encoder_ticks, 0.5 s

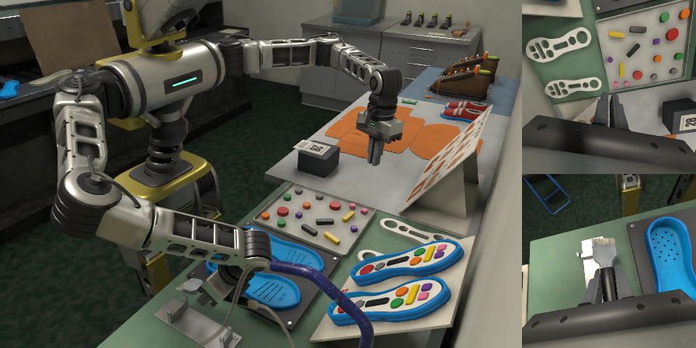R joints 78 35 -111 84 -75 88 -139, 350 -206 864, -56 -9 -83, -11 99 -3, 21. L joints 90 55 -91 92 90 -88 107, 480 298 1016, 0 -1 -100, -94 34 -1, 5. Torso joints 479. Base. Camera 806 -603 1512, -53 68 -51, 79 61 -1
2938,2447,790,3009,1197,3054,472,21,3072,2676,1007,3093,3073,1045,3262,5,479,0,0,2048

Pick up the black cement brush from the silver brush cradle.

3012,2384,798,3155,1038,2952,687,0,3072,2676,1007,3093,3073,1045,3262,8,479,0,0,2048
